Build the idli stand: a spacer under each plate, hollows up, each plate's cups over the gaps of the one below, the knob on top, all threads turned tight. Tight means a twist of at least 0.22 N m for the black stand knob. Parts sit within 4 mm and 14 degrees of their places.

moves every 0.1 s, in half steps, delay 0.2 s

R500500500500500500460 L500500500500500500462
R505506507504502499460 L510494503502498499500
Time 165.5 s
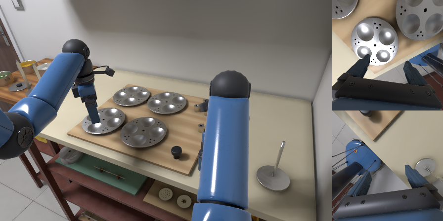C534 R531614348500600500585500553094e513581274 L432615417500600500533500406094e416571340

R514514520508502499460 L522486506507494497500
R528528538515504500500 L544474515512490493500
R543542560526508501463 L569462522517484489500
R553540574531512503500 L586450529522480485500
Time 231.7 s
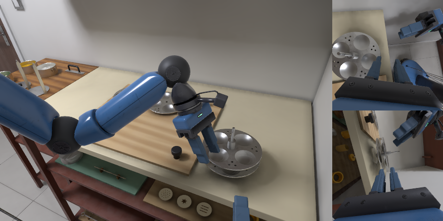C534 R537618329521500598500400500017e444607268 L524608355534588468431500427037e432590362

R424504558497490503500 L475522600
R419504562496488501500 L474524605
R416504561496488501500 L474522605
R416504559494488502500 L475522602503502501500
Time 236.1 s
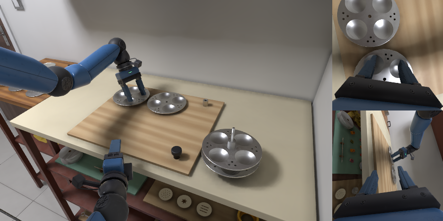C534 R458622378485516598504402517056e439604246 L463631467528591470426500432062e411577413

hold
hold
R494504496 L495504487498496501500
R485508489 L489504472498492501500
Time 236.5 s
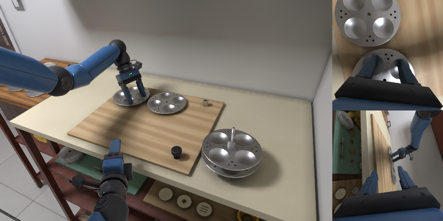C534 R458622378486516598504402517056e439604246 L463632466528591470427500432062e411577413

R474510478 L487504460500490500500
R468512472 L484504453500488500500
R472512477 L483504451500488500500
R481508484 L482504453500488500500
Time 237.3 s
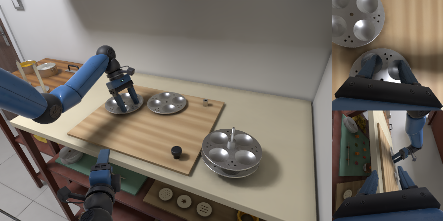C534 R450626372486516598504402517056e440602238 L456632450533591475439500421062e402594395

L487504451501488502500
L492504452500486500500
L496504450500486500500
L496504450500488500500
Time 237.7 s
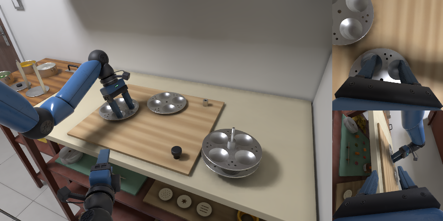C534 R450626372485516598504402517056e440602238 L453632438535591478449499414062e397600384

L497504449500488500500
L502504450500486500500
L506504450501486502500
L509504451503488501500
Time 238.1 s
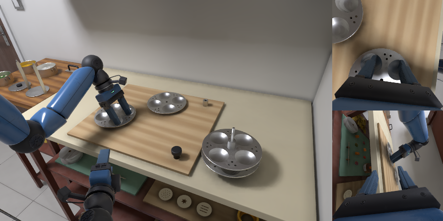C534 R450626372485516598504402517056e440602238 L453632429537591481456499410062e393604375

L511504453502488499500
L514504454500486500500
L516504453500488500500
L518504452500488500500
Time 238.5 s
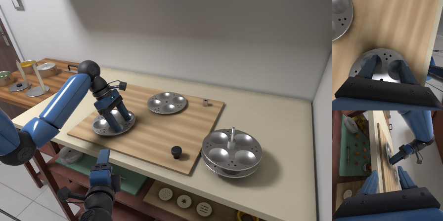C534 R450626372485516598504402517056e440602238 L455632419538591485465499406062e390606366

L519504454500488500500
L520504453502488499500
L520504453502488499500
L519504454501488502500
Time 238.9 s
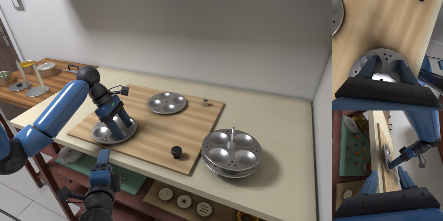C534 R450626372485516598504402517056e440602238 L459632409540591489474499403062e386607359

L519504454501488502500
L519504456500488500500
L518504459500490500500
L515504466500492500500
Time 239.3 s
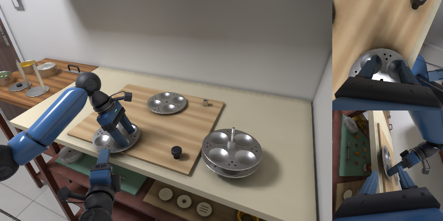C534 R450626372485516598504402517056e440602238 L463632398540591493484499401062e383607355

L507504480
hold
hold
hold
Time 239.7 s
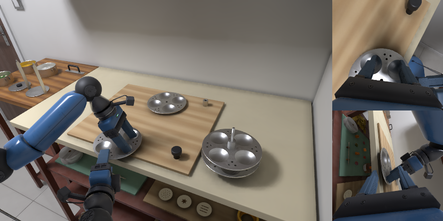C534 R450626372485516598504402517056e440602238 L465632395541591494486499401062e382607353

L501504497
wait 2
R502500510500498500500 L500490500
R504500522500496500500 L503474501503498501480
R503500531500494500500 L516454513501496497500
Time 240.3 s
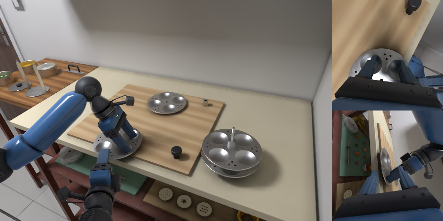C534 R450626372485516598504402517056e440603239 L465632395541591493486499401062e382607354

R501502536500494500500 L532446526500494496500
R499502535 L554462543499490492500
R496502527 L572484558498486490500
R496502523 L579494566499484487500
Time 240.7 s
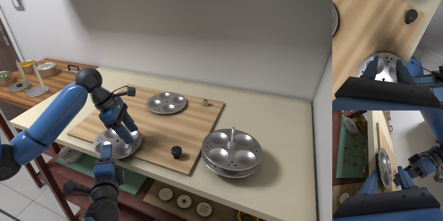C534 R450626379482516597504401517056e442605247 L470622399543590496490500400042e390607360

R497502519500500500460 L582496567501484487500
R497500510500500500460 L582496567501484487500
R499500503500500500460 L580494567501484487500
L580494567501484487500
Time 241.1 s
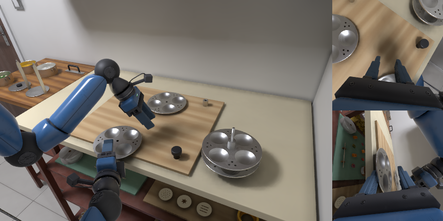C534 R450626384481516597504402517056e443606250 L490621414552585501503499400042e402603369

R500498500500500500460 L580494567503484486500
R500498500500500500467 L580494567503484486500
L578496568503484486500
L578496568504484488500
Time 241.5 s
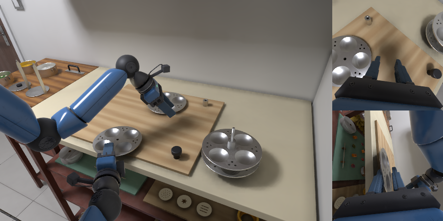C534 R450626384482516597504402517005e443606250 L508620429560580508515499401042e413598378

L578494568504484488500
L574494563504484488500
L568496557504486488500
L551496542505490491500
